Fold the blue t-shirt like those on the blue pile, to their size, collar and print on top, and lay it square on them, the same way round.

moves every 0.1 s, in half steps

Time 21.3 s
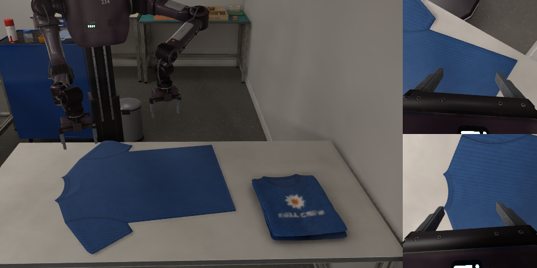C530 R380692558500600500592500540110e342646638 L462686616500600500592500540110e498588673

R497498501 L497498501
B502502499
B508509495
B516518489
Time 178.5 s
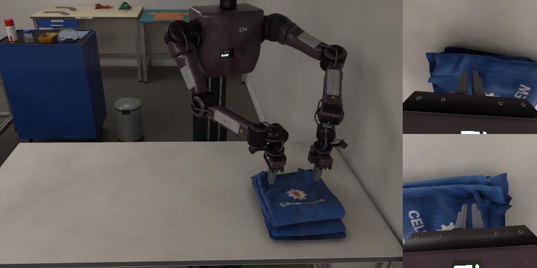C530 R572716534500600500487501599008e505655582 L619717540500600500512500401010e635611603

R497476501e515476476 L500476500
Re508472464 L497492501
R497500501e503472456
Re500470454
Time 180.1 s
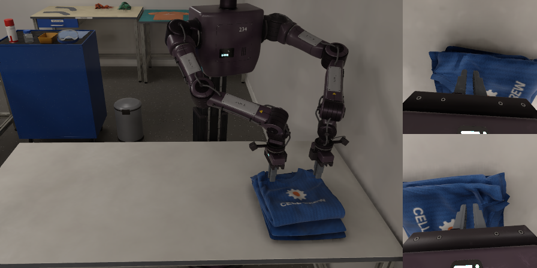C530 R572714534500600499487501599013e503630555 L619714540500600500512500401012e635609603

Re511460483
Re513460484
Re514458487
Re517458489
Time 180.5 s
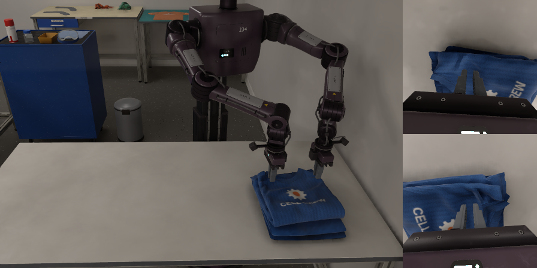C530 R572714534500600500487501599013e504621551 L619714540500600500512500401012e635609603

Re518458492
Re519458494
R496496503500500500503e520458497 L497496501500500500504
R496486500e515460497 L497486501
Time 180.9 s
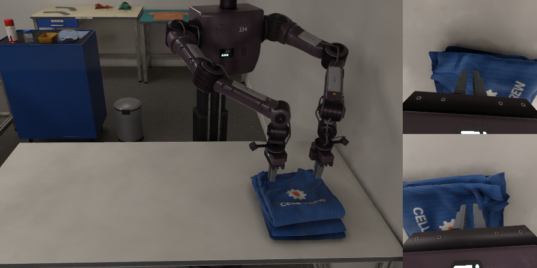C530 R572714534500600499487501599013e507611549 L619714539500600500512500401012e635609603

R494470499501500498506e507466492 L498470499500500500507
R492460498 L498460499
R493460496500500500509 L498458499500500500505
R493464496 L499462497
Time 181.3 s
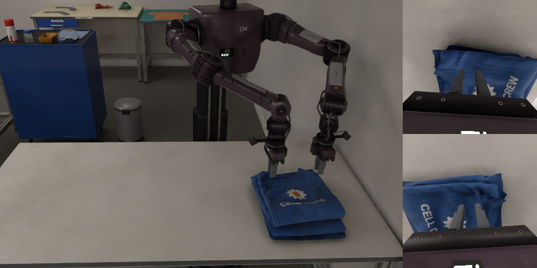C530 R572706533501600500487500599022e506604547 L619706539500600500512500401022e637606604

R494464494 L499466497
R494470494 L499470497
R493472496500500500503 L500472496498500499503
R495478497 L499476497
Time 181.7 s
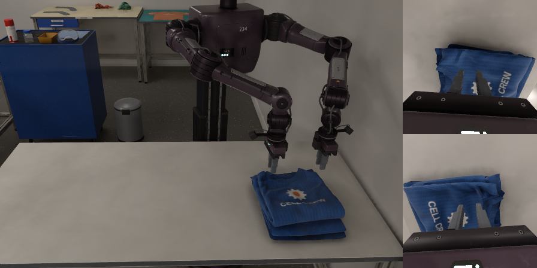C530 R571700531500600500487500599025e504600546 L620700538500600500512500401025e638603604

R495482497 L498480499500500500500
L498488499
R496496500
hold
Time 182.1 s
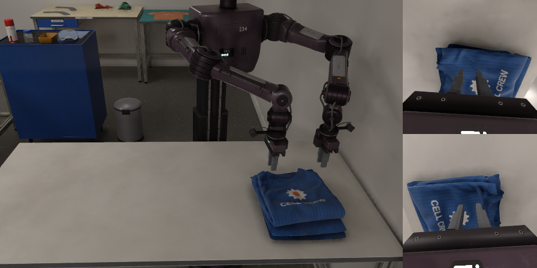C530 R570697531500600500487500599025e503599546 L620697537500600500512500401025e638602604

R496498503
hold
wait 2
L495498504
hold
